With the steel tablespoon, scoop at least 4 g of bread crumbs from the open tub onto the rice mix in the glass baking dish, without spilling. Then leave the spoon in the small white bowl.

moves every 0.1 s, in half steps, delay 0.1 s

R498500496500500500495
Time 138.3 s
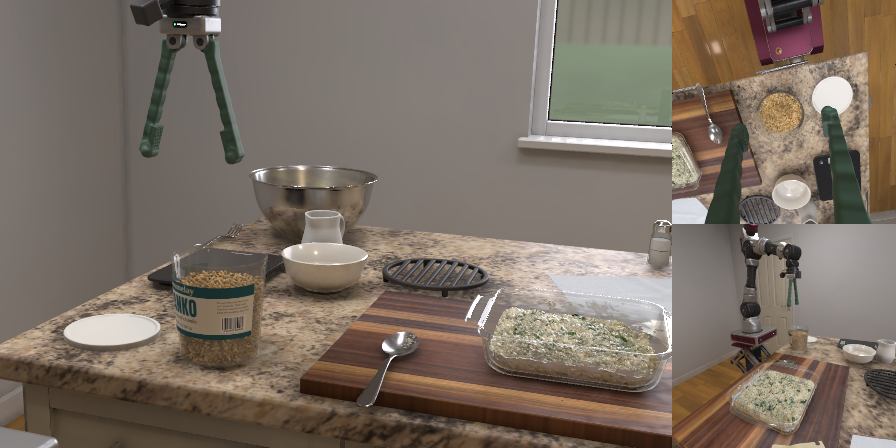C513 R457545510500600500406500533096e410458435

R512506494
R530516489504500498489
R552530486507500497500
R572540482508500499489
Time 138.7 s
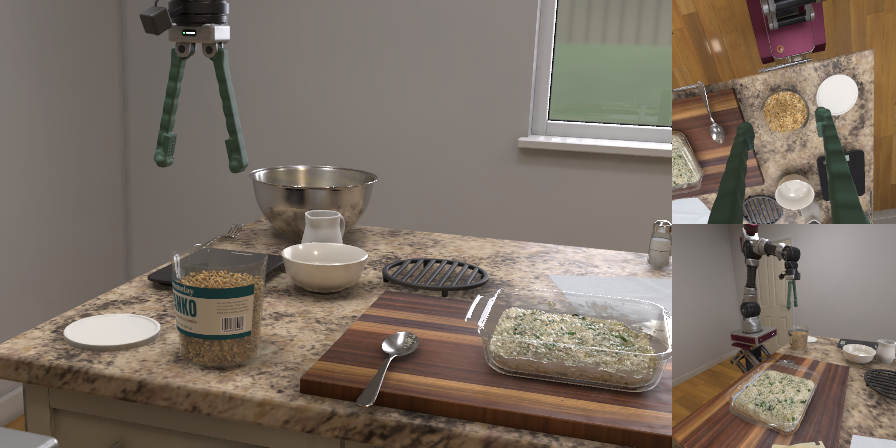C513 R460547509501600501406500533081e411458435

R583550481508500499500
R590552478510500497490
R591552476509500494500
R593554476509500494489
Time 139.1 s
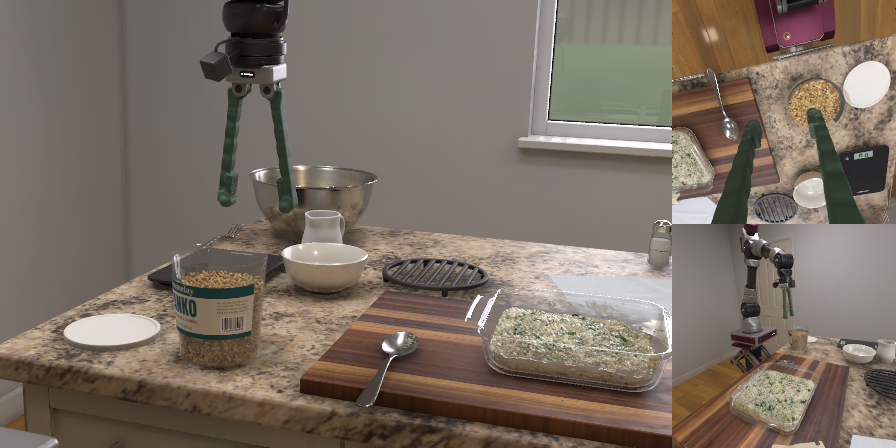C513 R480559505502600508406499533060e418460439

R592554478511500495500
R590552478511500495491
R587552478511502495500
R584556479511502495495
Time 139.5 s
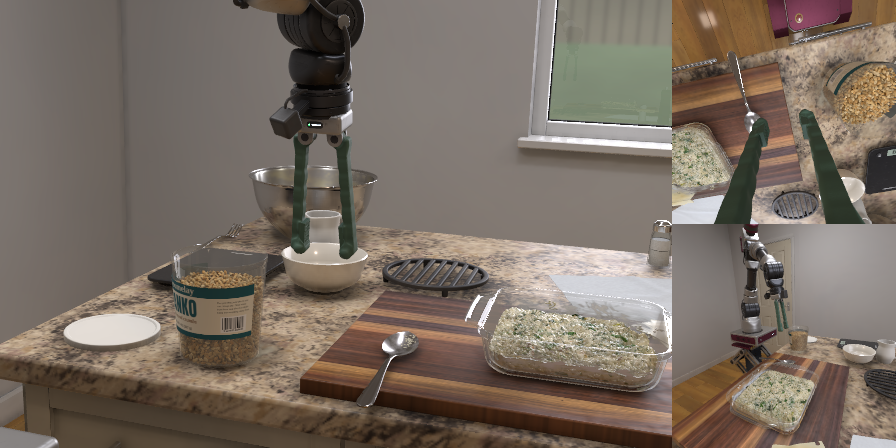C513 R497570501504599514406499533041e430464442

R572560482508500496500
R557564486508500496500
R537566490508500496500
R524570490508500496500
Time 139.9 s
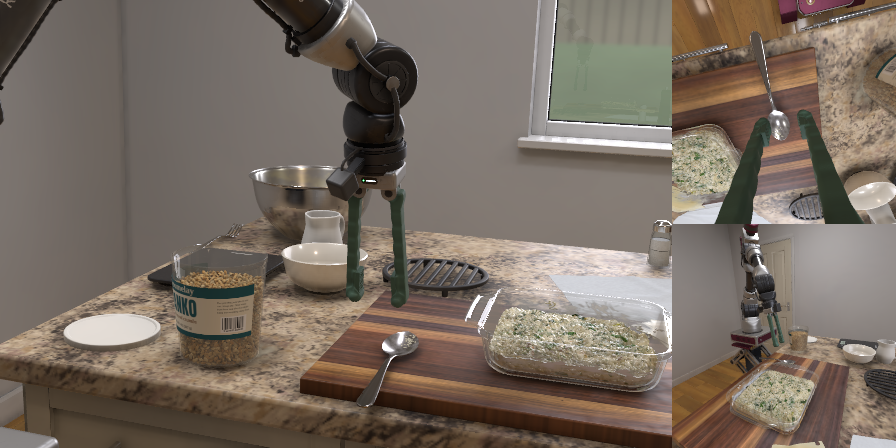C513 R514585498507598521406499534036e444471445

R516560492505500496500
R511548495504500498500
R505528496504500498500
R501510496
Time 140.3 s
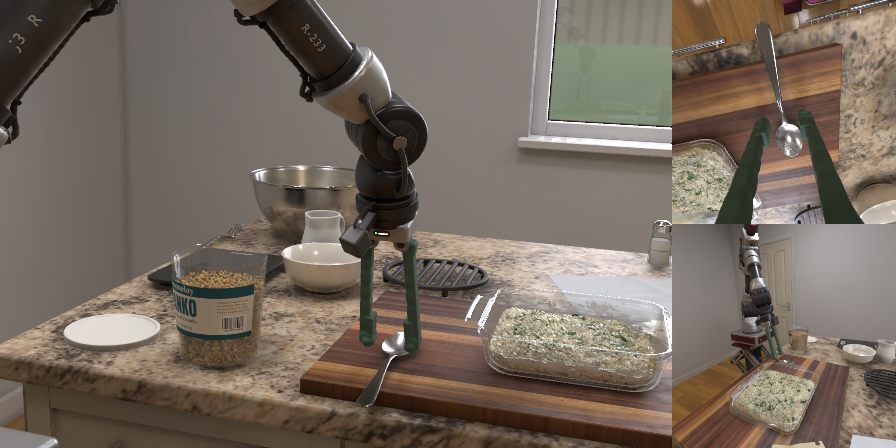C513 R518598497508597524406500533036e452476445

hold
R500498497
hold
hold
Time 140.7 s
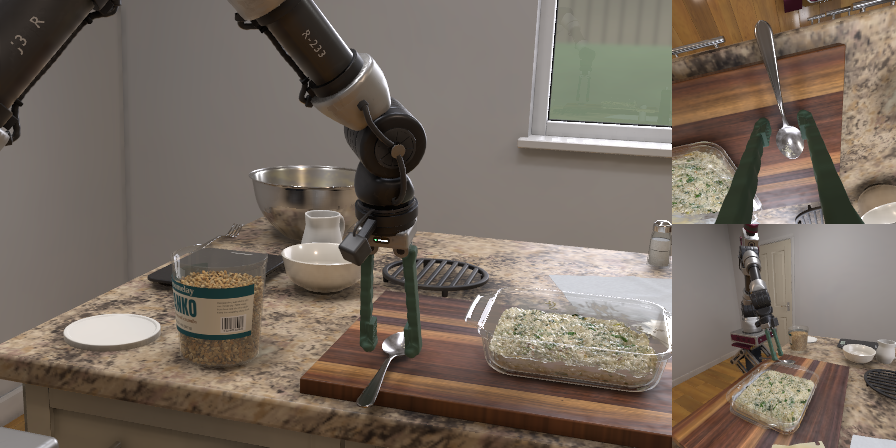C513 R518598497509597525406500534036e453476444

hold
R498496496
hold
hold
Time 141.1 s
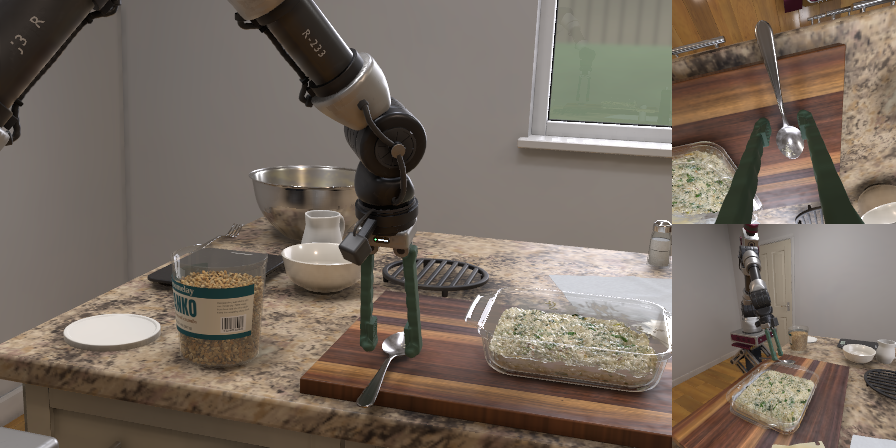C513 R518598497509597525406500534036e453476444

hold
R500502497
R500506497
R500510497
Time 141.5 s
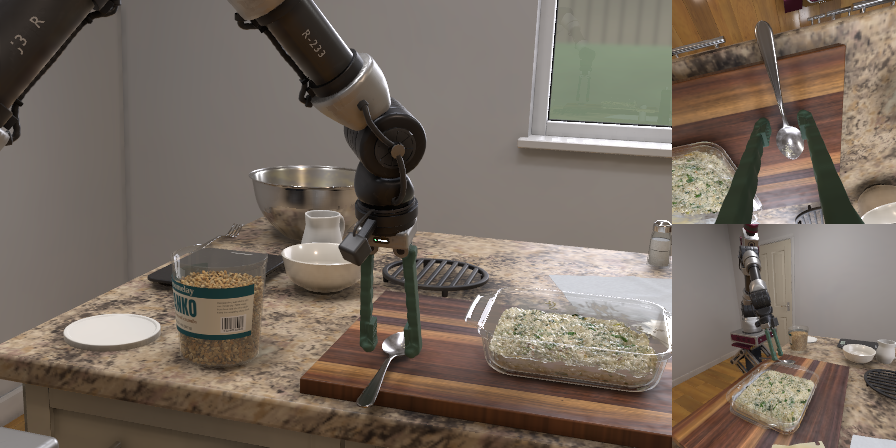C513 R518598497509597524406500534036e453476444

R500510497
R498510499
R497510498
R498510496
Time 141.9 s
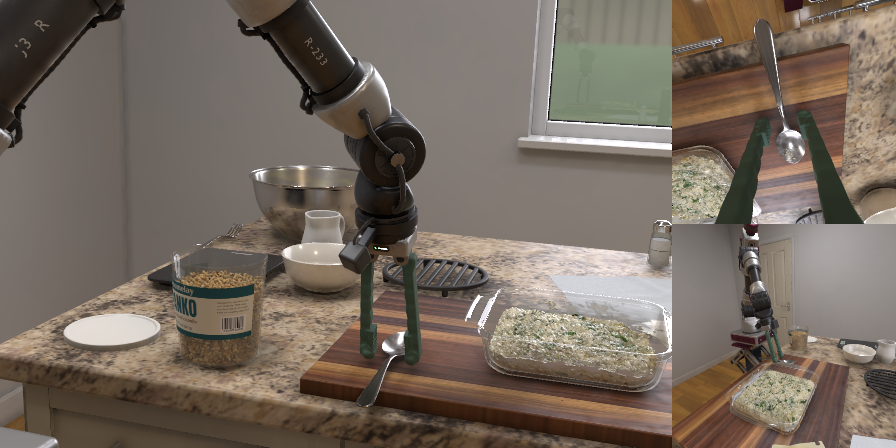C513 R518601497509597524406500534036e454477445

R500510497
R500510497
R500510497
R500498497
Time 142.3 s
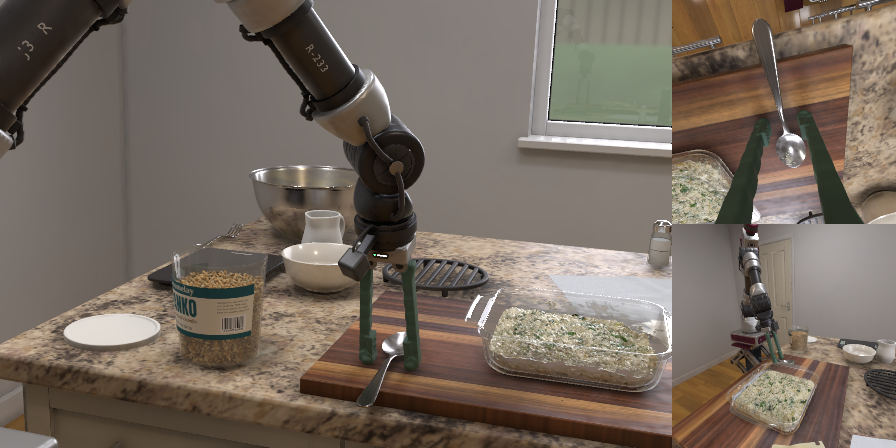C513 R518602497509597525406500534036e455478445

hold
hold
R498500496
hold
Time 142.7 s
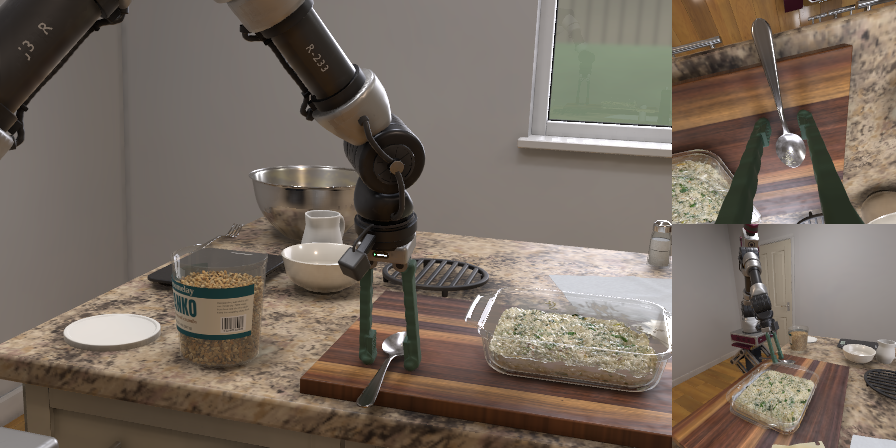C513 R518602497509597524406500534036e455478445

hold
R500500497500498500490
R500500497500498500490
R500500497500500500490
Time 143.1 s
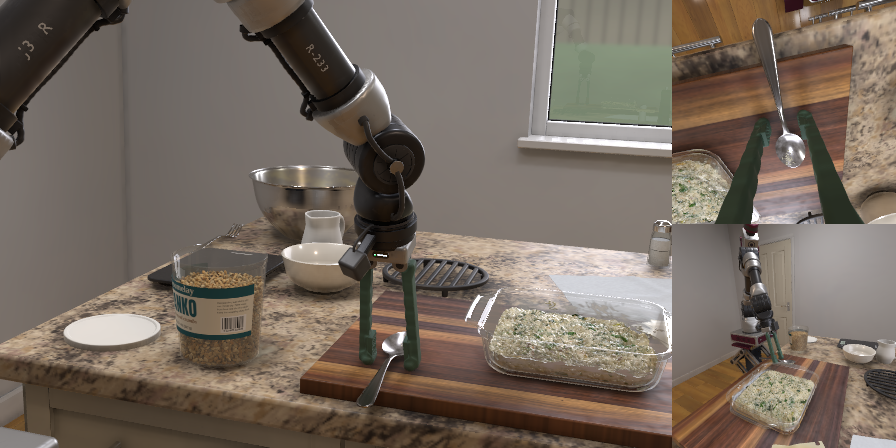C513 R518602497509597524406500533036e455478445

R500500497500502500490
R500500497500500500490
R500500497500500500482
hold
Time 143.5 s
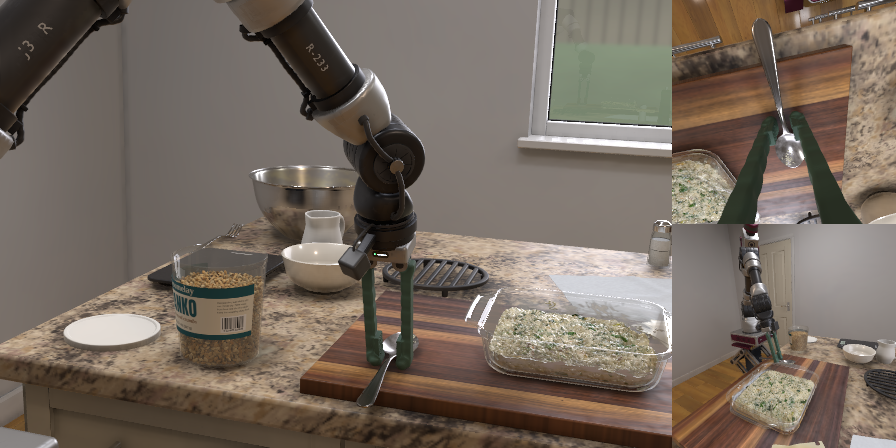C513 R518602497509597524406500533012e455478445

hold
hold
hold
R495480494496496502500
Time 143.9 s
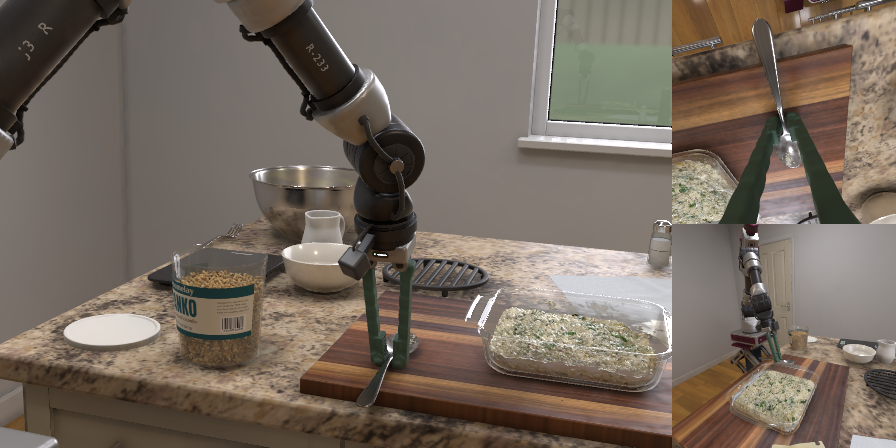C513 R518602497509597524406500533005e455478446

R490460493490490503500
R483442493485486504500
R479436492481482506500
R476430493477478505500
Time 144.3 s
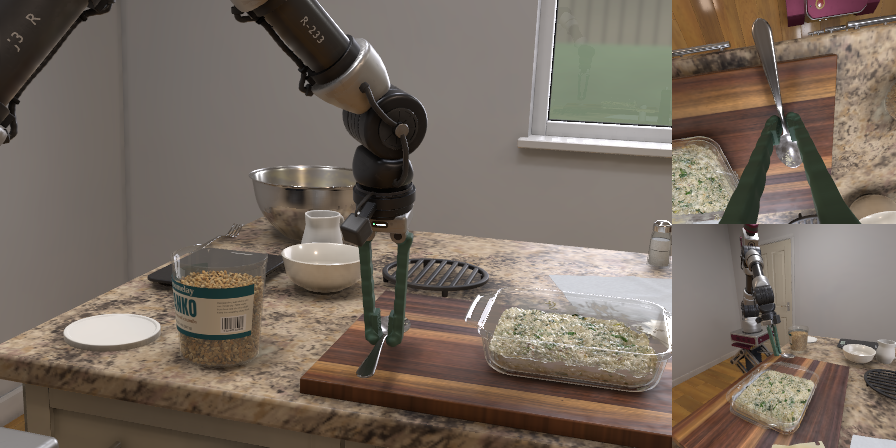C513 R515593496505599516403500526005e451476447

R471430492474476506500
R466430496472476505500
R465434497470476503500
R464438499470476501500
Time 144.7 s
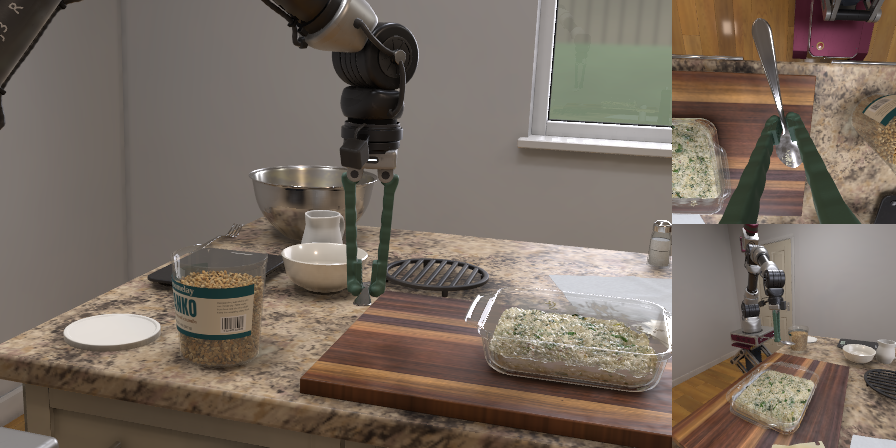C513 R509578496500600497400500508005e444473450

R463436500470474501500
R463436503471474499500
R463440503472474497500
R461446506471474496500
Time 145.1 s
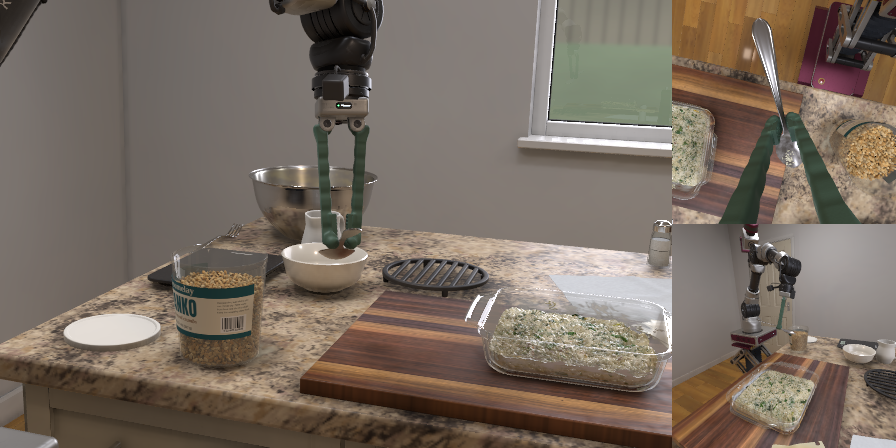C513 R502566496502598478400500491005e437471455

R460454508472476495500
R459464510470476493500
R459474510471476492500
R456484513473476490500
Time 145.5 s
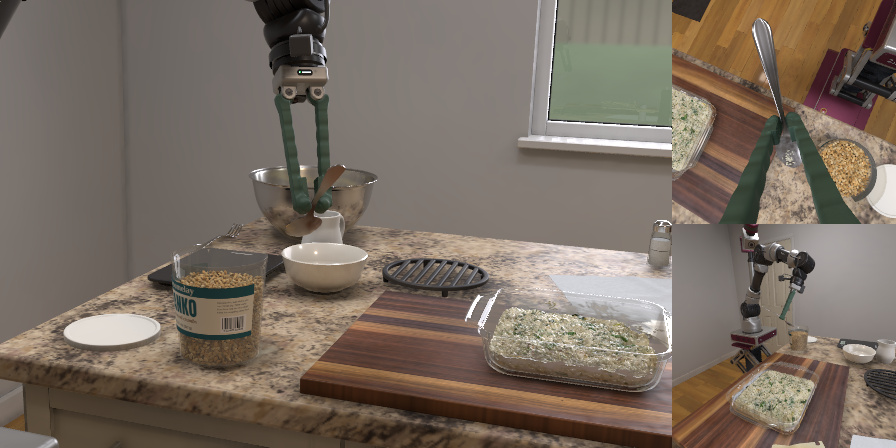C513 R493556499514589457405500470005e430471459

R455490512474474489500
R453494513474476489500
R451496514475476487500
R453498513477478488500
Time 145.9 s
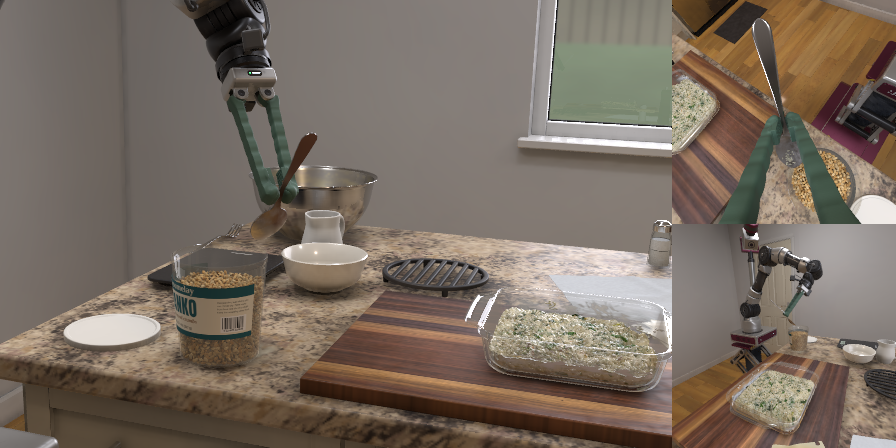C513 R484554502529579445411501454005e422471465

R457498511481480489500
R467498508485484490500
R474498506489488492500
hold
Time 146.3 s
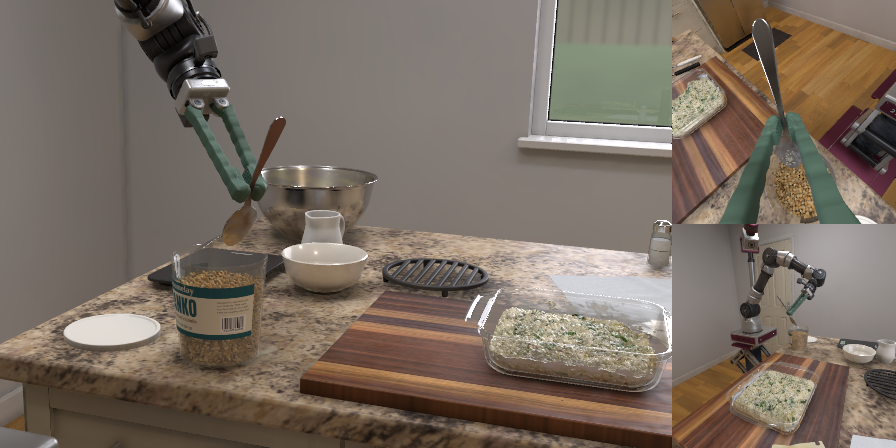C513 R474554506545566440420501440005e415472469

hold
hold
R498498496
hold
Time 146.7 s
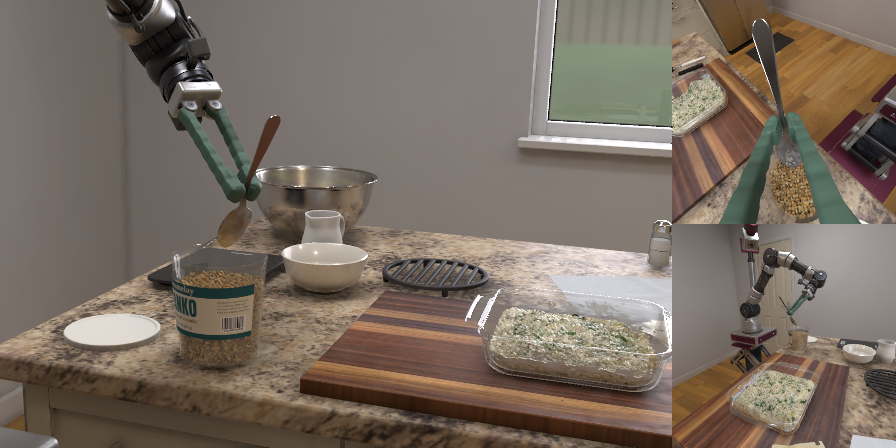C513 R474554506546565439421500439005e414472470

R497498498
R498500496
hold
R498498496
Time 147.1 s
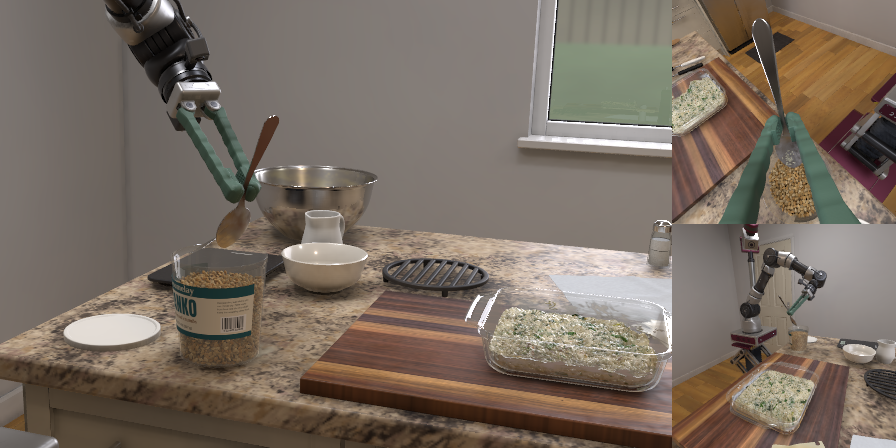C513 R473554506546565439421500439005e414472470

hold
R500500497
R498512499498500499500
R497526500495500497500
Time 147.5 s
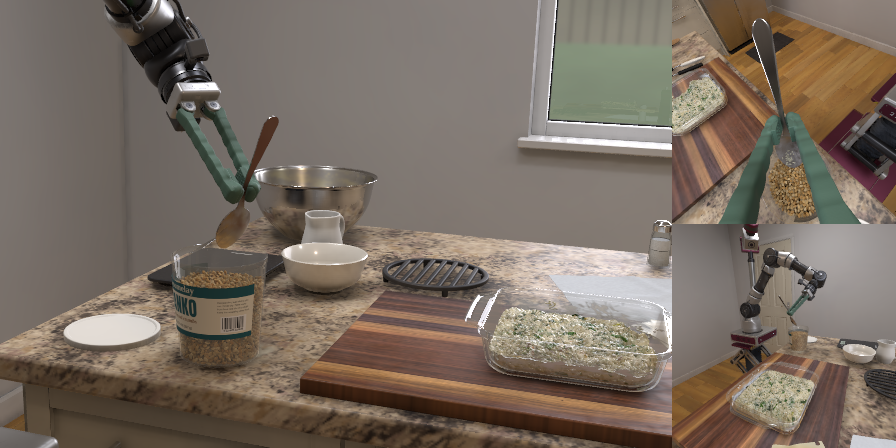C513 R473554506546565439421500439005e414472470

R498542503493500495500
R497550505492500494500
R494550505493500493500
R493548507496500495500
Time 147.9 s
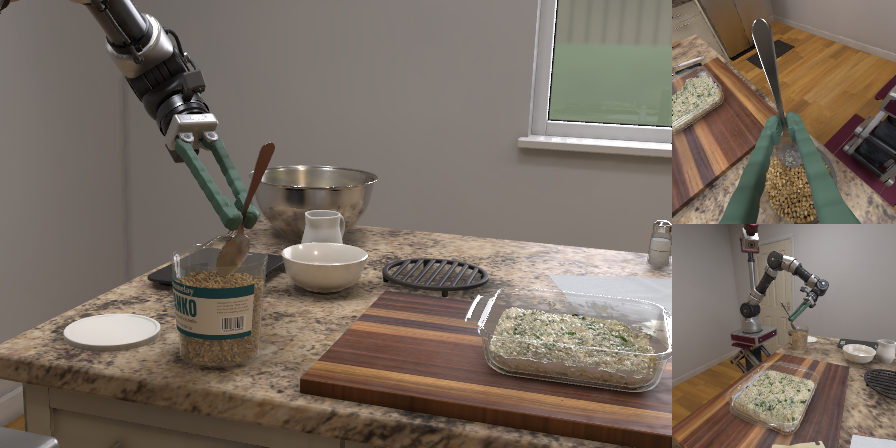C513 R473563507548560436420500440005e414477476

R489542509
R487536511502500501500
R485528514507500505500
R487522515511500508500
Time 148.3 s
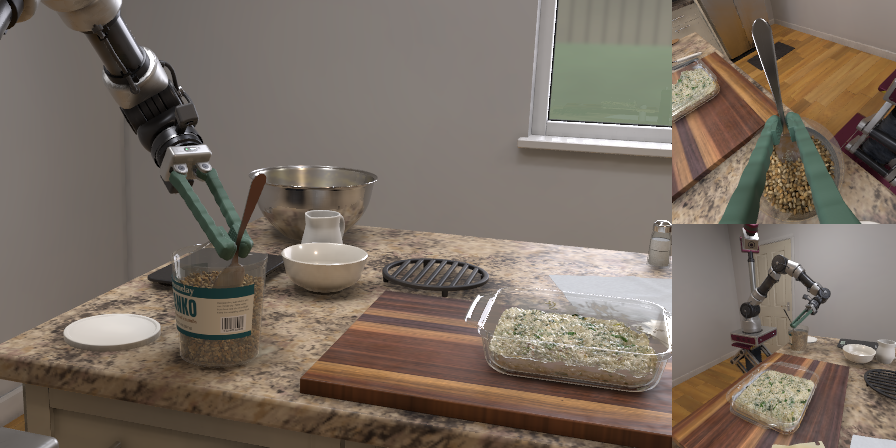C513 R470573510549558435420500440005e414482483

R489516512518500513500
R489514509523500516500
R491514506526500521500
R496512502528500523500
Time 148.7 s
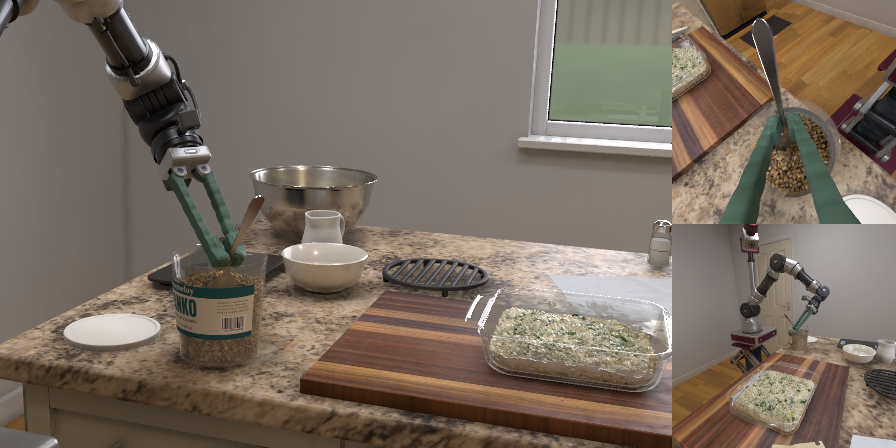C513 R468578514543571444420500440005e415480480

R498508499530500524500
R498504496531500522500
R499500494529500521500
R502494494528500520500
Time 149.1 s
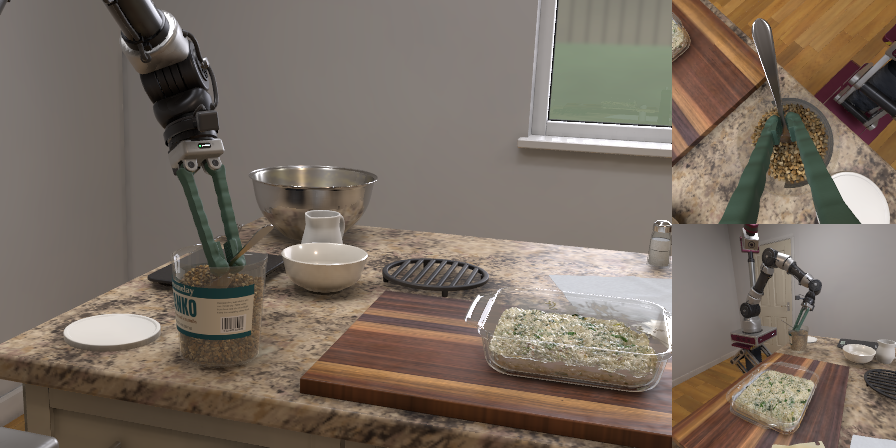C513 R468580514529588462420500439005e420473470

R505490493526500521500
R504486491525500520500
R503488490525500520500
R501488491526500519500
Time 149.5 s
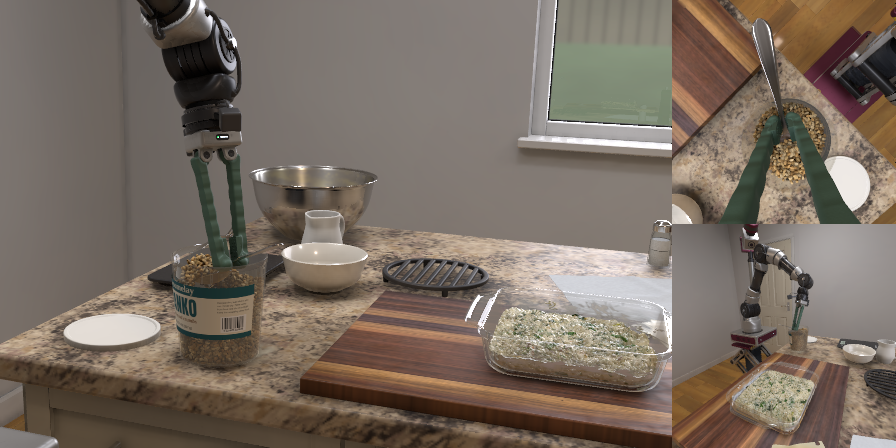C513 R469578513515597480421500439005e423467458

R504490491528500520500
R504490491526500521500
R503488492526500521500
R503486492526500521500
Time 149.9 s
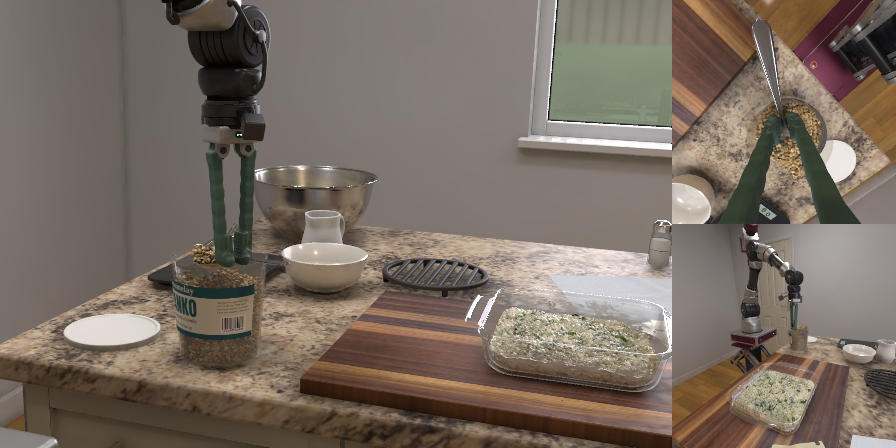C513 R470576511500600500421500439005e425464447

R504482491526500521500
R507478487526500519500
R508476486521500515500
R508474486518500513500
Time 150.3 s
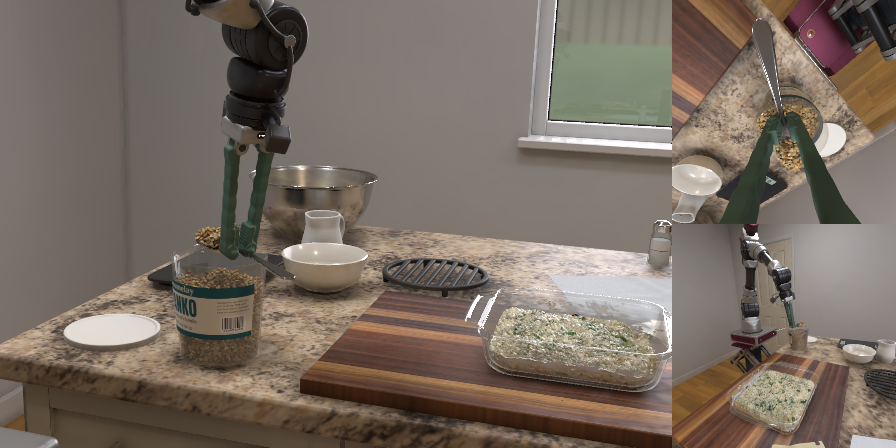C513 R471572510486597519420500439005e428462439

R508474486513500509500
R507480487507500507500
R503488492
hold
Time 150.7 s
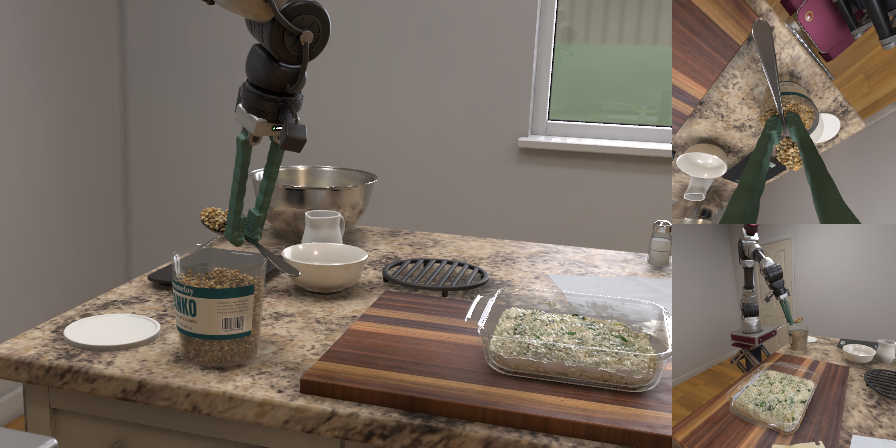C513 R473568508480594526420500440005e429462434

hold
R498498496
hold
hold
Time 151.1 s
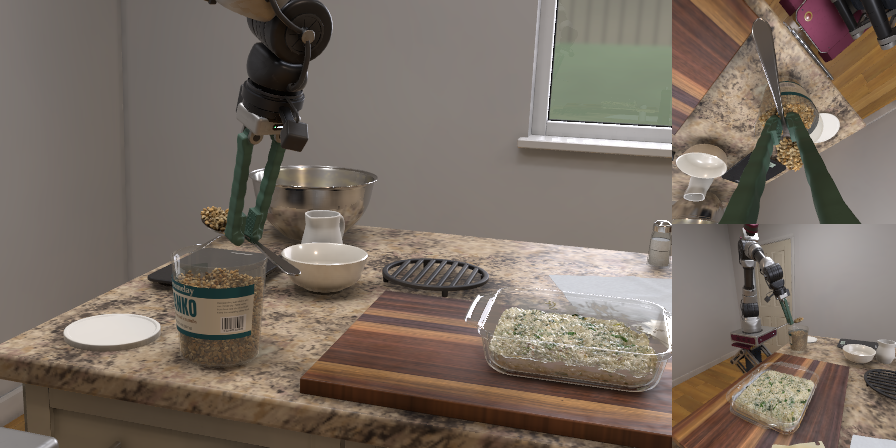C513 R473568508480594526420500440005e429462434

hold
R501498496
hold
hold
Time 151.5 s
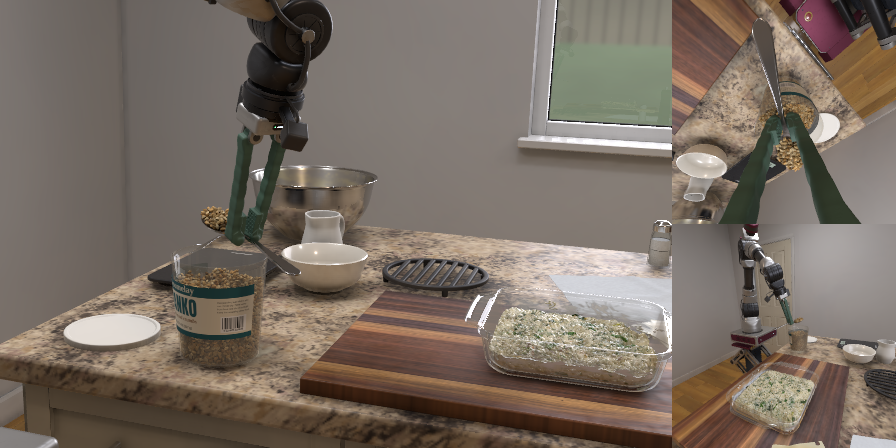C513 R473568508480594526420500440005e429462434

hold
R511498491500502500500
R527496487498506499500
R539494484497510498500
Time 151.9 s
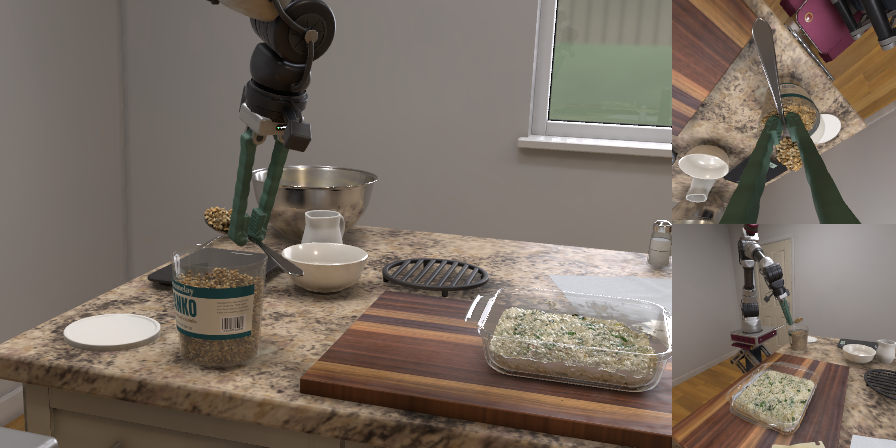C513 R474568507480595526420500441005e430462434

R547494479498512496500
R557496475498514496500
R570496471497516498500
R578500470498518499500
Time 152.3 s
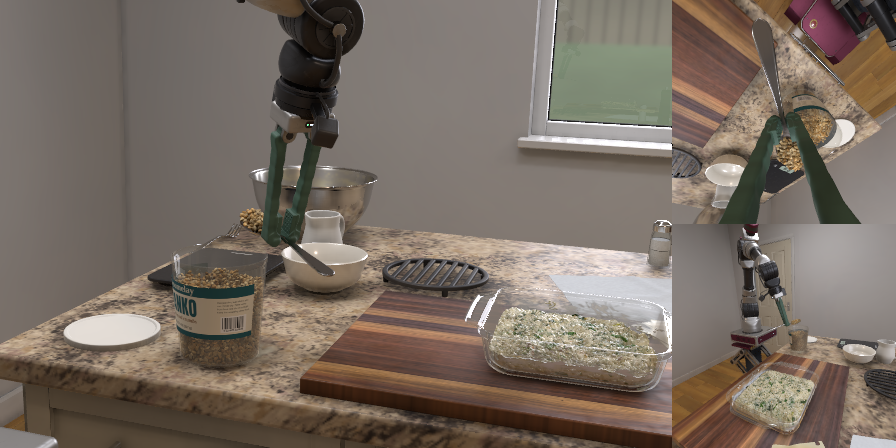C513 R486567503485595526414500449005e433463434

R580502471500520500500
R581508469500520500500
R584512469500520500500
R583518471501522498500
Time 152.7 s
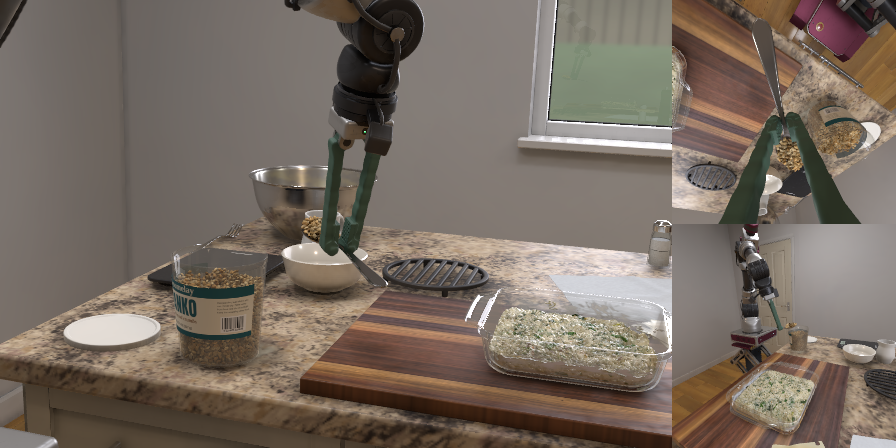C513 R504568497488596527408499462005e441467435

R580520471500522497500
R579522473500520497500
R580524474501520498500
R580526474501520498500
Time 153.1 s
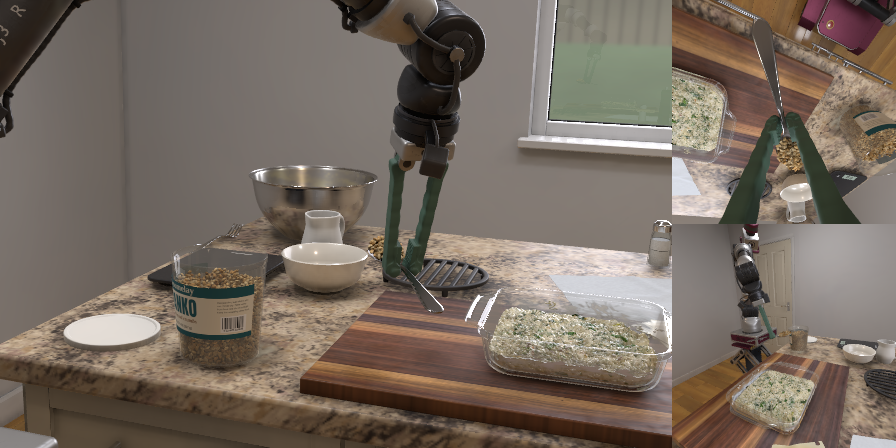C513 R522573491493596528403500477005e452473435

R579524473500520500500
R579524473498522499500
R576524476494522498500
R572522478490520497500
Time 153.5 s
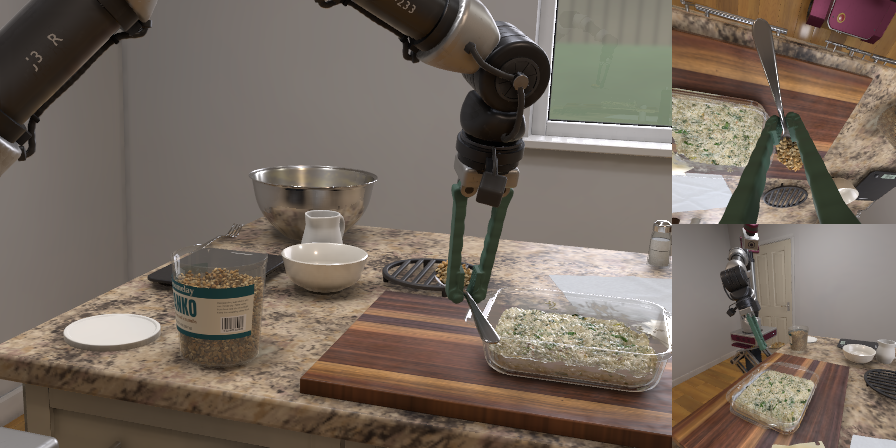C513 R540579486497596528400499493005e463481436

R566518481487520498500
R560514481481518496500
R550510484476516495500
R540504489470512493500
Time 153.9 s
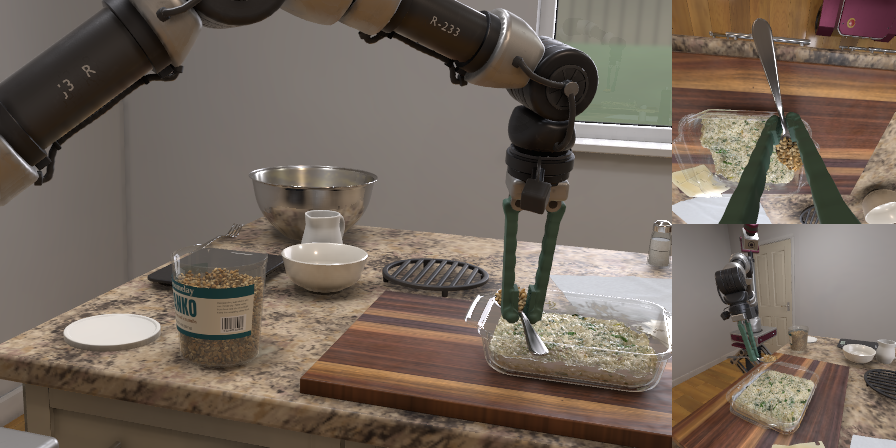C513 R554583482501599516400500506005e472492442

R531500491466508493500
R522494496465502490500
R516492499467498488500
R510488500467494484500
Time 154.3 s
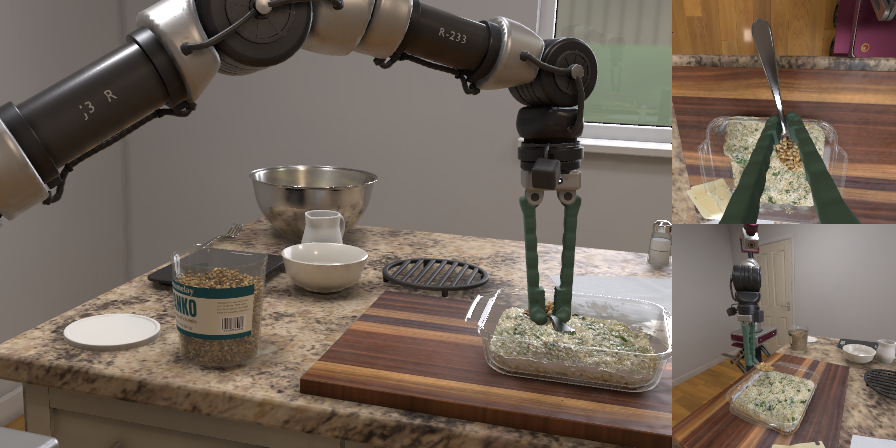C513 R561583482507599491401508510005e475502453

R507488500468492482500
R503486502470490481500
R502488504471488479500
R501486506471486479500
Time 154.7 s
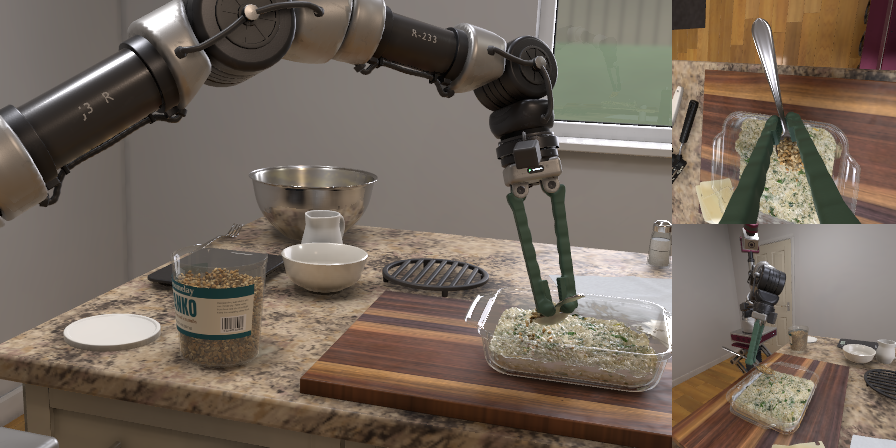C513 R563580483521593469403523500005e471504464

R500484507471486479500
R500484507470484481500
R500484507470484483500
R501484508470484483500
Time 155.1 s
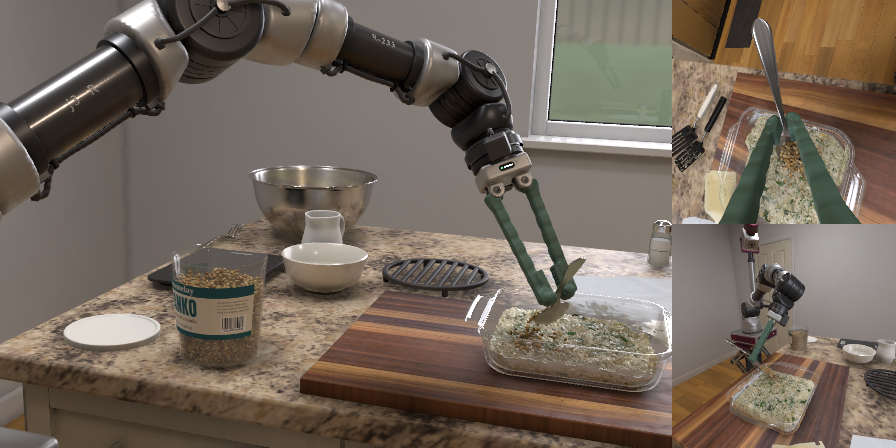C513 R564577485539580453408534483005e462504474

R500480510472484485500
R495476511474484489500
R491472509476486493500
R483466507481488496500
